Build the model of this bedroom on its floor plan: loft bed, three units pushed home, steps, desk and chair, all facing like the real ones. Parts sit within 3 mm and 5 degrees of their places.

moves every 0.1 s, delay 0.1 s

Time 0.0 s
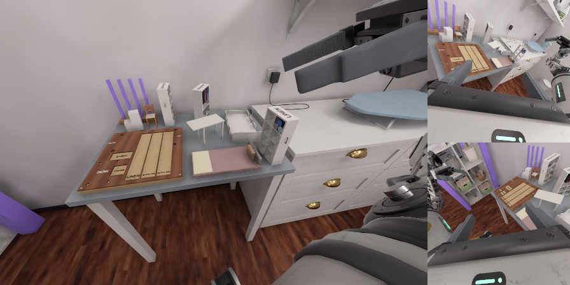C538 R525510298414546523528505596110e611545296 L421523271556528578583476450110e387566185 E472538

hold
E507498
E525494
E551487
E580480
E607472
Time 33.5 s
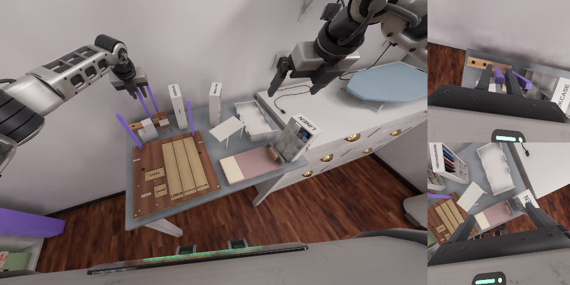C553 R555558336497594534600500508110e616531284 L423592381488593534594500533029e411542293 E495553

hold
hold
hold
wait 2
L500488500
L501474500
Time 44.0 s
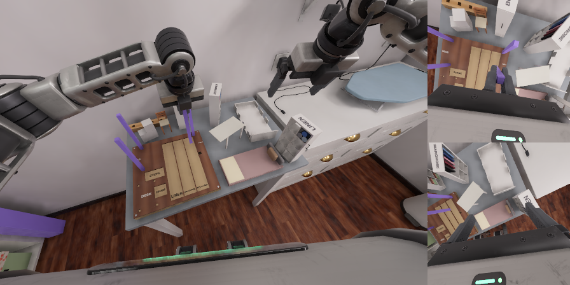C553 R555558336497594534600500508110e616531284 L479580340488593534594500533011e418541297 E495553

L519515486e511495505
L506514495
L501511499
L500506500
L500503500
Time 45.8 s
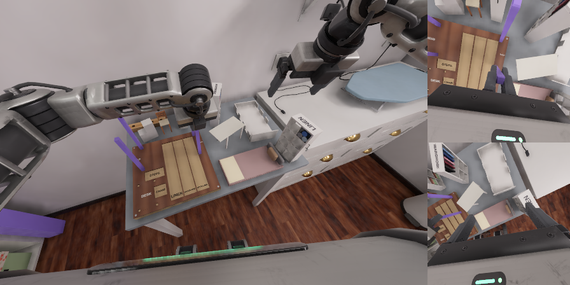C553 R555558336497594534600500508110e616531284 L486591335488593534594500533011e423545298 E495553

hold
hold
L500501500500500500518
hold
L500500500
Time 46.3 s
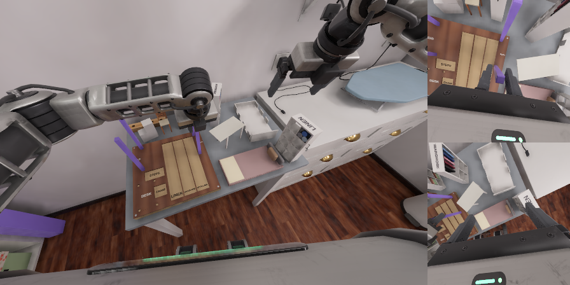C553 R555558336497594534600500508110e616531284 L486593334488593534594500533029e423545298 E495553

hold
L501492498
L503479494
L505466490500501500500
L507457487501502500500e502467506
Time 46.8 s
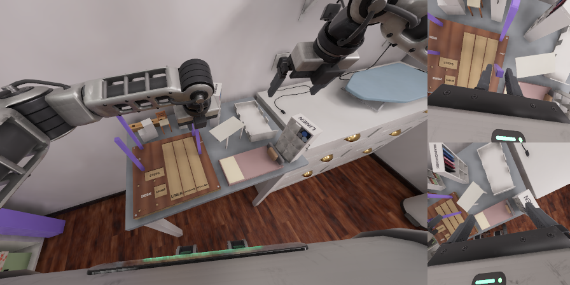C553 R555558336497594534600500508110e616531284 L487586333488593534594500533029e423543298 E495553

L499458484501503501500e495452504
L484464481500504501500e479453495
L468477482499504500500e466473486
L457493485499504499500e455491478
L452504487498505499500
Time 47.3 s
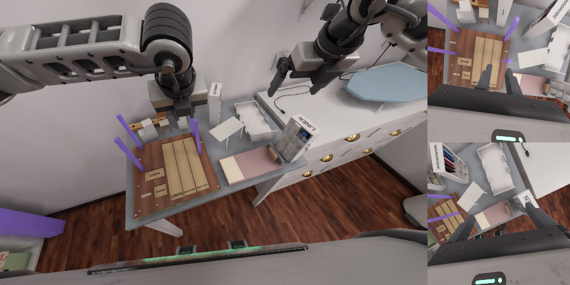C553 R555558336497594534600500508110e616531284 L479568324490593536596500526029e415524297 E495553

L450505487498505500500
L450504487499504500500
L451503487499504500500
L451501486499504501500
L452499486499504501500
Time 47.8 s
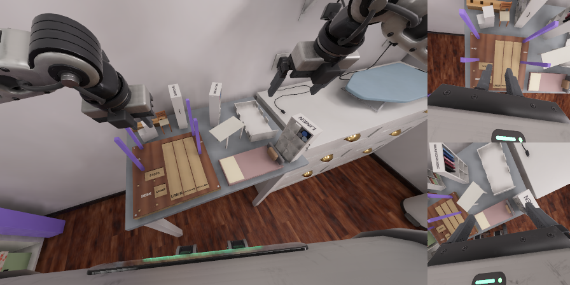C553 R555558336497594534600500508110e616531284 L451570316494594535598500518029e389526277 E495553

L452496485499504500500
L452494485499504500500
L457493486499504500500
L467494489
L479496493500501501500
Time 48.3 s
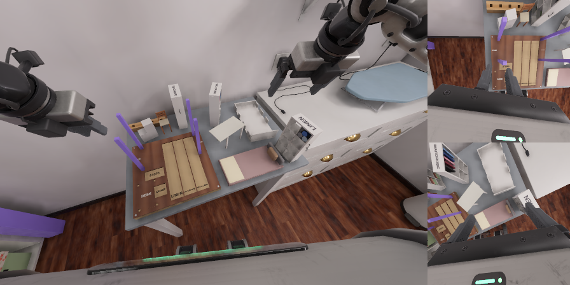C553 R555558336497594534600500508110e616531284 L426567308497594534599500510029e373527247 E495553

L491499497
L498500500
L500500501500500500500
L500500500
hold
B500500505
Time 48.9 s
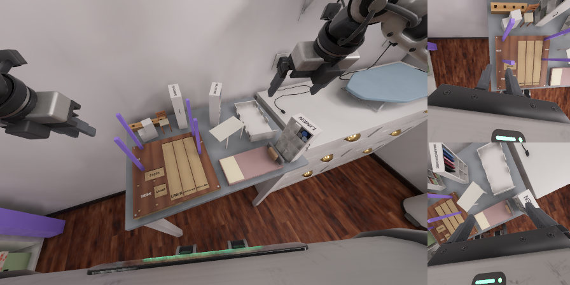C553 R555558336497594534600500508110e616531284 L422567307497594534600500509029e372527240 E495553

B500500518
R499500500 B499500536
B499500551
L498500499 B499500558
R499500501 B499500557
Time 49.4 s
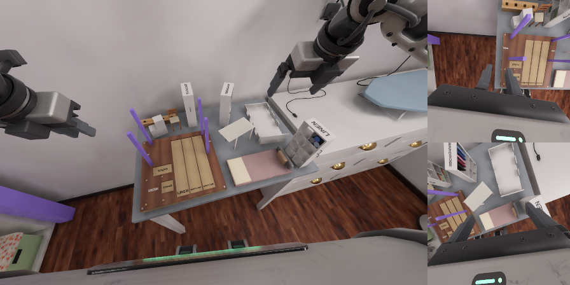C553 R555558336497594534600500508110e615531284 L422567307496594534600500509029e372527240 E495553

B498500549
R501500500 L501500500 B499500535
B500500516
R502500499 L502500501
hold
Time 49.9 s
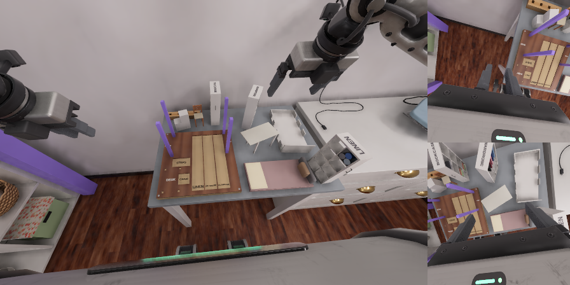C553 R555558336497594534600500508110e615531284 L422567307497594534600500509029e372527239 E495553

R500500500
L499500500
hold
hold
R510512505499501500460
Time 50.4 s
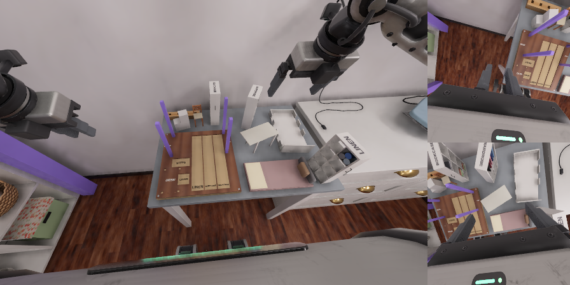C553 R555558336497594534600500508110e615531284 L422567307497594534600500509029e372527240 E495553

R521525510499501500460
R528533513499501500460
R531537514499502500460
R532539515498502500462
R532538516498502500500
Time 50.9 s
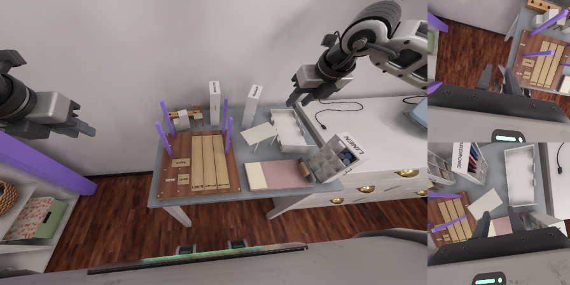C553 R568574342498595531600500505030e620535277 L422567307497594534600500509029e372527240 E495553

R533538515497503500500
R534538514497504499500
R534538514498504499500
R532539515498502500500
R531539515499501500500
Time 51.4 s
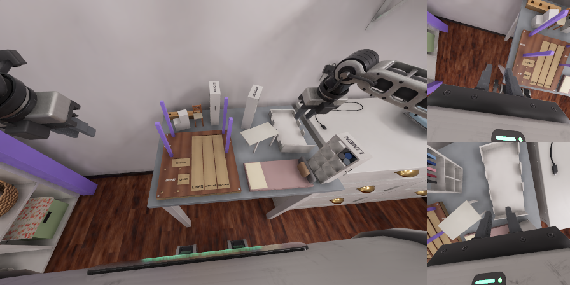C553 R587596351500596526600500499030e622539273 L422567307497594534600500509029e372527240 E495553

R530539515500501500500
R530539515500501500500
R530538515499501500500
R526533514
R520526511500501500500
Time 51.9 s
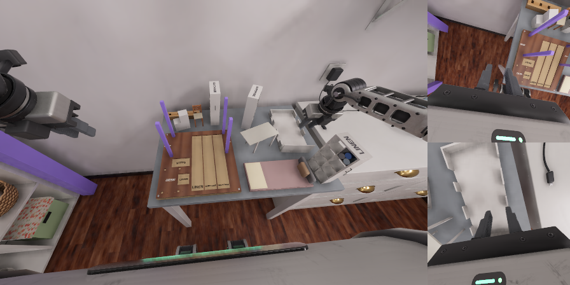C553 R604617359500597524600500498030e618546276 L422567307497594534600500509029e372527240 E495553

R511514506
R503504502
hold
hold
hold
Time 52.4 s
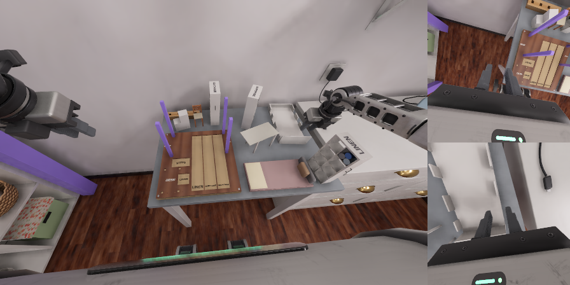C553 R608623361501597524600500497030e615549279 L422567307497594534600500509029e372527240 E495553

hold
hold
R501500513
R502500524
R502500527
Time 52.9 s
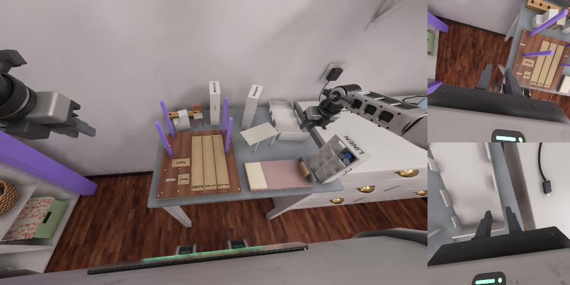C553 R609623366500597524600500497030e611551283 L422567307496594534600500509029e372527240 E495553

R502500523
R501499513
hold
R501500500
hold
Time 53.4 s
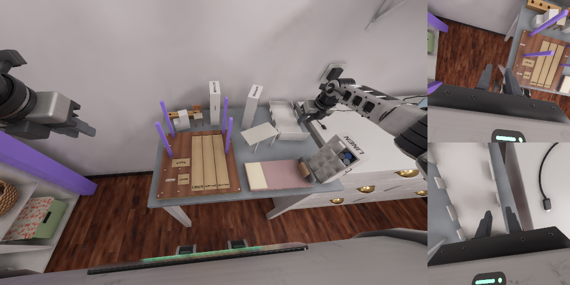C553 R610622372500597524600500497030e605551289 L422567307496594534600500509029e372527240 E495553

hold
hold
R498498498500494500504 L488500508500495500500
R496496497501487500500 L475500517500490500500
R495495496501482500500 L466500523500487500500
R493495494501479500500 L461500527500486500500
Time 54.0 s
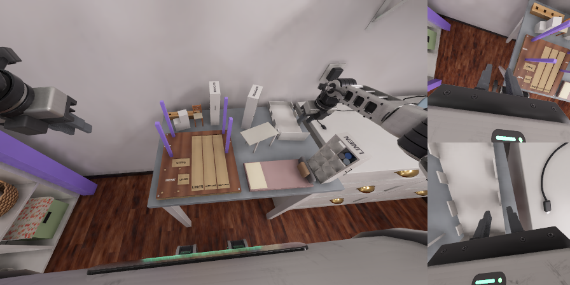C553 R609622372498597525600500507034e607551288 L417567311494594534599500517029e372527240 E495553

R493495494501478500500 L459500528500485500500
R493494494501478501500 L459500528500484500500
R493494493501478501500 L460500528500484500500
R494495492502479501500 L461500526500485501500
R493494490501479501500 L467500522501488501500
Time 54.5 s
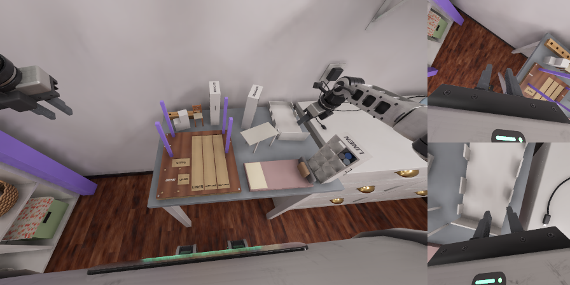C553 R605618368488596524589500546034e610550285 L395567326485594530590500545029e373528245 E495553

R493493489501478501500 L476500517501491500500
R492493488501478502500 L487500509501495500500
R492494487501478502500 L496500503500498501500
R493496488501478501500
R493498488500478501500
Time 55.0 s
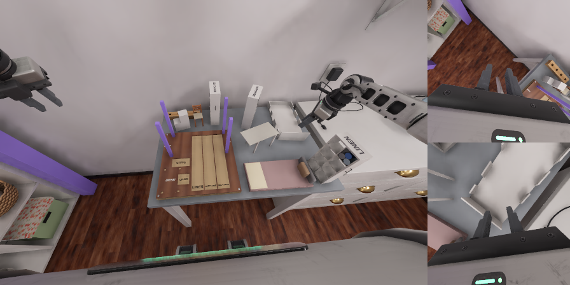C553 R601615362476595519562500579034e614549281 L383567334481594528582500557029e374528250 E495553

R493500489500478502500 L500500500
R494502491501479502500
R494504492500479501500
R494505492500479501500
R494505494500482501500
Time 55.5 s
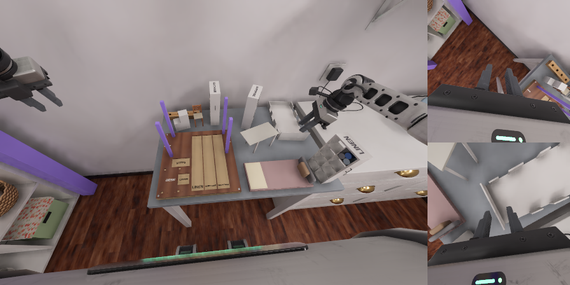C553 R597615356468595508524500597034e613549281 L383567334480594528582500557029e374528250 E495553

R496504495500487501500
R498502498500493501500
hold
hold
R501500500
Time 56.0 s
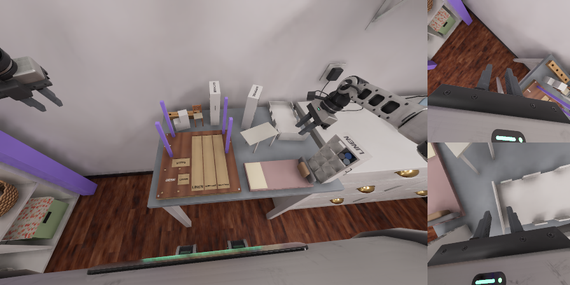C553 R595617354465594501504500600034e611550283 L384567334480594528582500557029e374528250 E495553

R501501500
R499508500
R496516499
R496520500
R496520500
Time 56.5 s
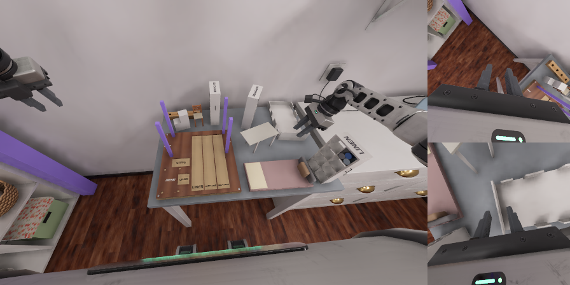C553 R595622354465594501504500600034e611552284 L384567334480594528582500557029e374528250 E495553

R496518500
R497516500
R498510500
hold
hold
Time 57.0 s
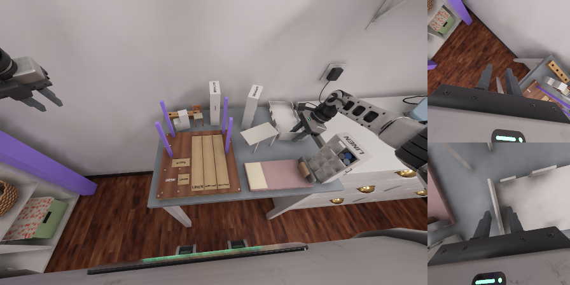C553 R593630354466594501504500600034e607556285 L384567334480594528582500557029e374528250 E495553

R500500500500500500466
hold
hold
hold
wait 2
R498485498500501500500
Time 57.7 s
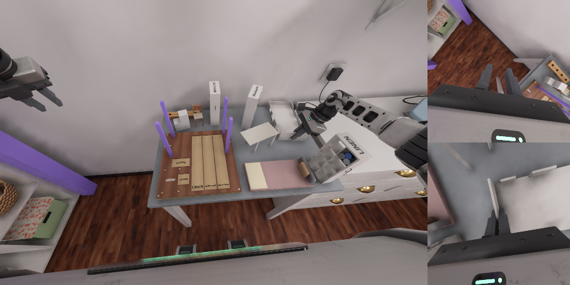C553 R593630354466594501504500600004e607556285 L384567334480594528582500557029e374528250 E495553

R496469496500502500500
R493457493501505500500e524476482
R489451488501507500500e525475479
R487449485501508500500
R487449486501508501500
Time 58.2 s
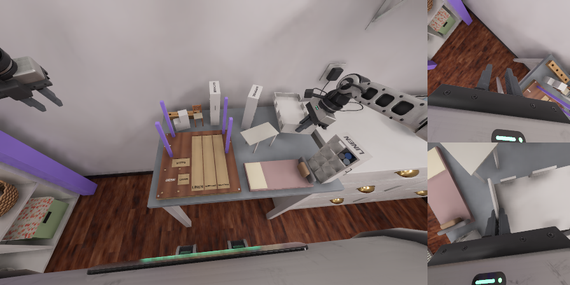C553 R589610350467594504513500599004e616547278 L384567334480594528582500557029e374528250 E495553

R486451486500508501500
R484451487500509501500
R479453487501510500500
R473455489501510500500
R467460491501510500500
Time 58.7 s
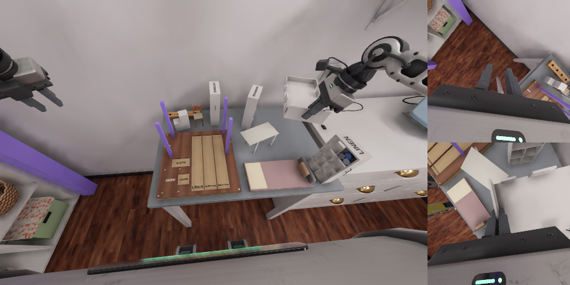C553 R579584342468594510531500595004e623538270 L384567334480594528582500557029e374528250 E495553

R461466493501511500500
R455474495501512500500
R451480498501512501500
R449487500501512501500
R449492501501511500500e479500530
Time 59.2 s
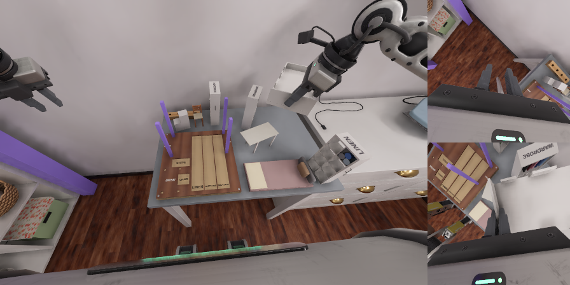C553 R555569339471594517552500586004e619536277 L384567334480594528582500557029e374528250 E495553

R448495502501511500500
R447496503501511500500
R448497502501511500500
R448497502502511500500
R448497502501511500500
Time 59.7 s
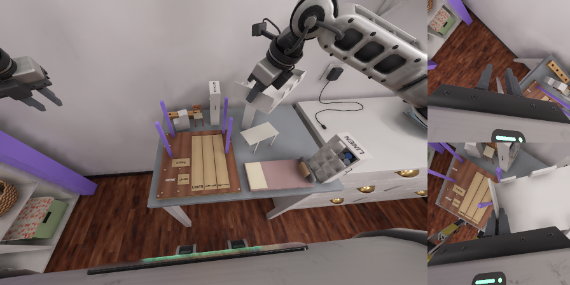C553 R526566340476594524569500572004e603537295 L384567334480594528582500557029e374528250 E495553

R448497502501511500500
R448497503501511500500
R449497502501511500500
R449499502501513500500
R448499502501514500500
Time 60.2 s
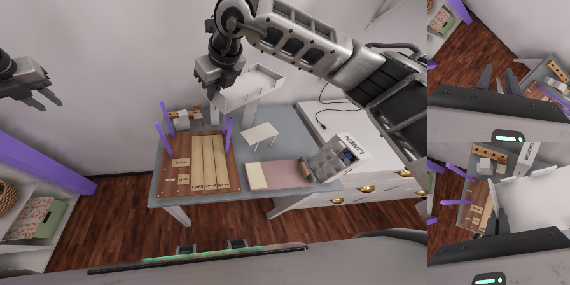C553 R497565342482594528584500555004e577535309 L384567334480594528582500557029e374528250 E495553

R448500502501515499500
R449501502501516499500
R449502502501517500500
R450503502501518500500
R454506502501517499500
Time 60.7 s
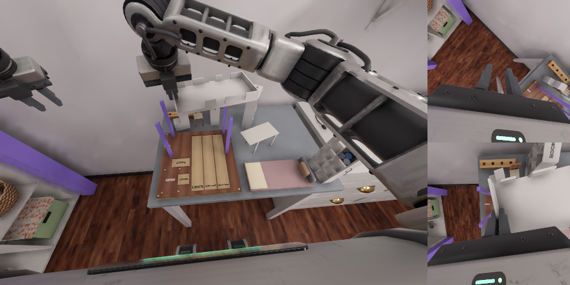C553 R468566343492594533597500526004e545531312 L384567334480594528582500557029e374528250 E495553

R461510501501514499500
R477512501501508500500
R492513501501503500500
R500511501
R501506500
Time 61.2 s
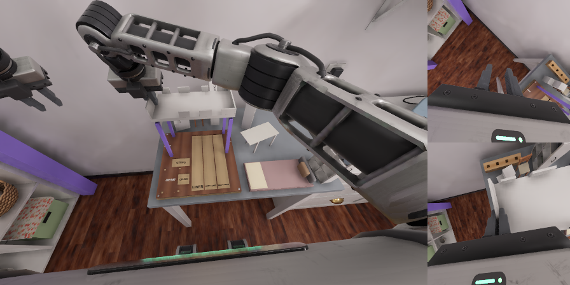C553 R454572344498594534600500508004e524530305 L384567334480594528582500557029e374528250 E495553

R500502500
hold
hold
hold
R501499500500500498500
hold
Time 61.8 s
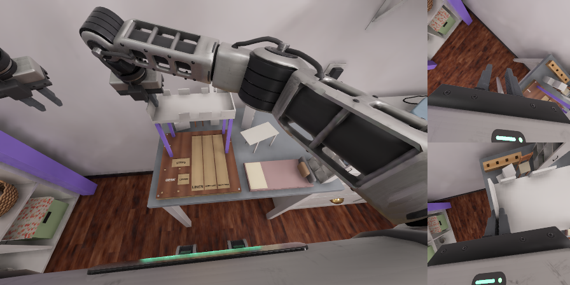C553 R454573344498594534600499508004e524531305 L384567334480594528582500557029e374528250 E495553

hold
hold
R500500499
R500501498
R500503498
R501504500
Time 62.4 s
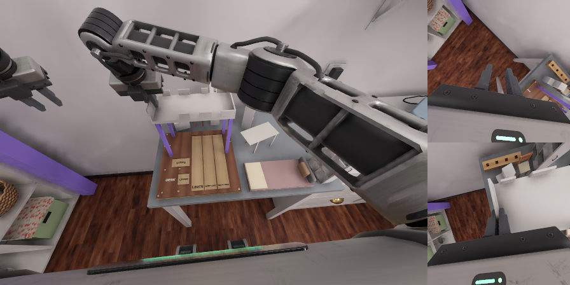C553 R454574343499594534600499508004e524532305 L384567334480594528582500557029e374528250 E495553

R501505500
R501505500
R500503500
hold
hold
hold
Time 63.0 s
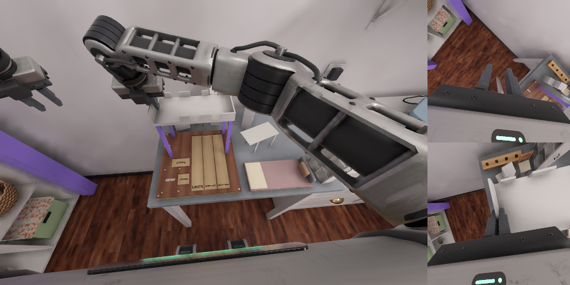C553 R454576343498594534600499508004e524533305 L384567334480594528582500557029e374528250 E495553

R501501500500500500530
hold
R500501500
hold
R501492498
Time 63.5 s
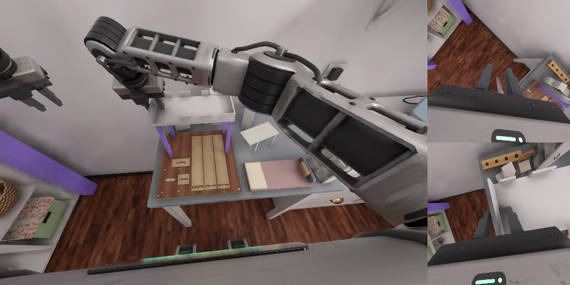C553 R454576343498594535600499508034e524533305 L384567334480594528582500557029e374528250 E495553

R503477497
R509466497499499500538
R519462498498496500500
R532472496498491500500
R543491490496485499500
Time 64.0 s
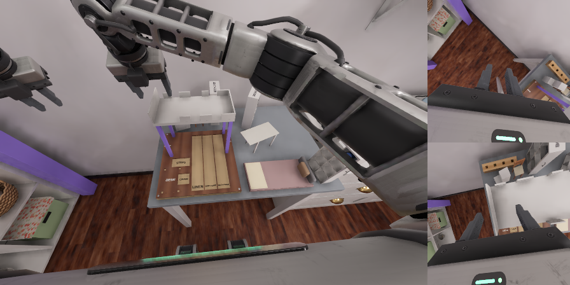C553 R461562342497594533599499513072e529527308 L384567334480594528582500557029e375528250 E495553

R548504485495482499500
R549508483494481498500e557505508
R550508482494480497500 Le499497499
R550508482494480497500
R551509482494480497500
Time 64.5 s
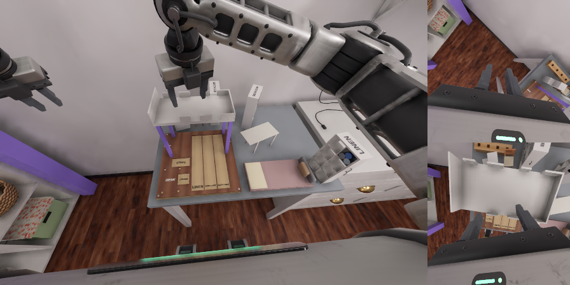C553 R487563333490597522589499546072e559529313 L384567334480594528582500557029e374528250 E495553

R551509482495481497500
R550508482495481496500
R551508482495480496500
R551508483495480496500
R551509483496480495500
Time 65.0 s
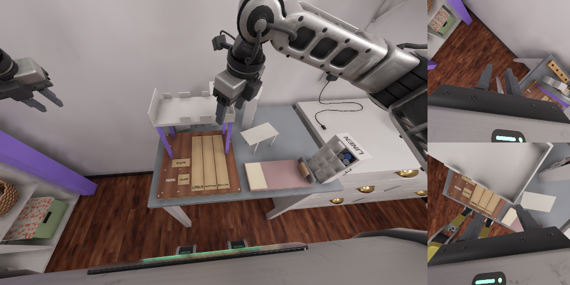C553 R515568324490599510565499576072e586534306 L384567334480594528582500557029e374528250 E495553

R551511484496481495500
R551513485496482495500
R550517486497482495500
R549520487498483496500
R547524489498484496500
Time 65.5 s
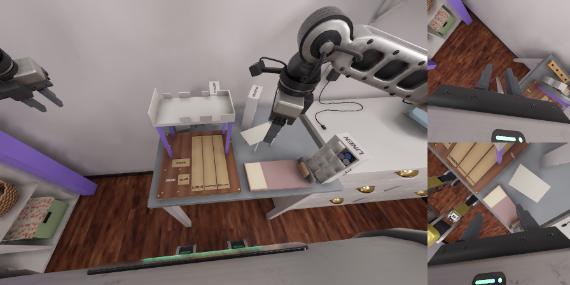C553 R543575315496600502535500594072e609536291 L384567334480594528582500557029e374528250 E495553

R545527491499485496500
R543531493499486496500
R540534495499488496500
R537537497500490497500
R535539498500491498500
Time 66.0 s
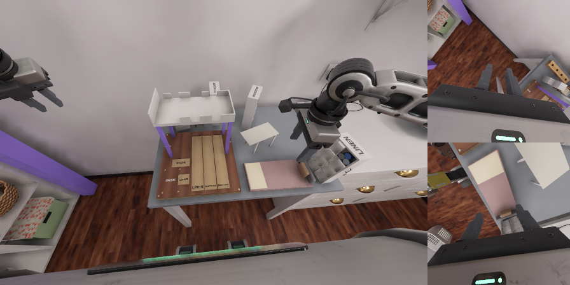C553 R567592311503600500509500600072e623537270 L384567334480594528582500557029e374528250 E495553

R533541500500492498500
R531543501500493498500
R526539501500494498500
R521532501500495498500
R514521500500497499500
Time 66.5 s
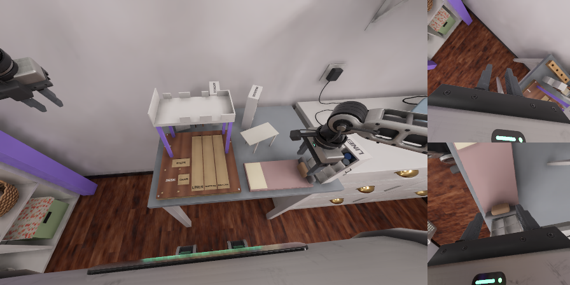C553 R584614311506600500495500600072e627537261 L384567334480594528582500557029e374528250 E495553

R505508500
R501501500
hold
hold
R500508501
R500516501501499500500
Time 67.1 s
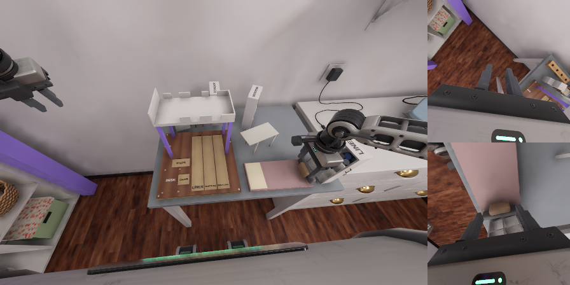C553 R586618311507600500493500600072e627538260 L384567334480594528582500557029e374528250 E495553

R500519500
R501518500500500500500
R501517501
R501516500
R500509500
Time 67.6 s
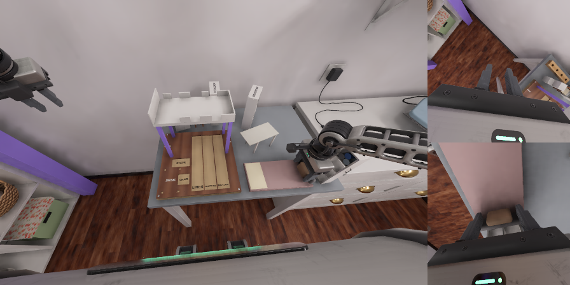C553 R587629311507600500493500600072e626542262 L384567334480594528582500557029e374528250 E495553

hold
R500500500
R500500500500500500460
R500500500500500500460
R500500500500500500460
R500500500500500500490
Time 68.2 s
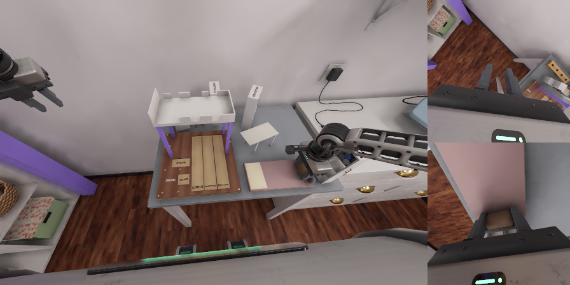C553 R587630311507600500493500600051e625543263 L384567334480594528582500557029e374528250 E495553

R500500500500500500490
R500500500500500500490
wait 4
R500485500
R499468501
R497455503
R496449503
R496446503
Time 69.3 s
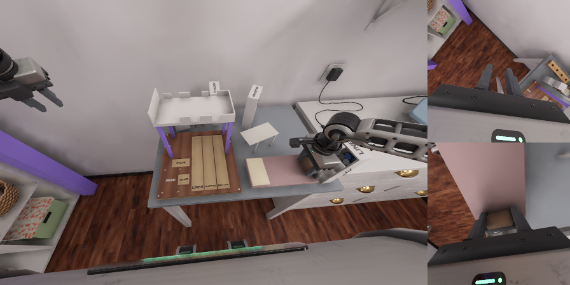C553 R586618312507600501492500600052e627538260 L384567334480594528582500557029e374528250 E495553

R496447504
R496447504
R495447504500501500500
R493448504500503500500
R489449505500506501500
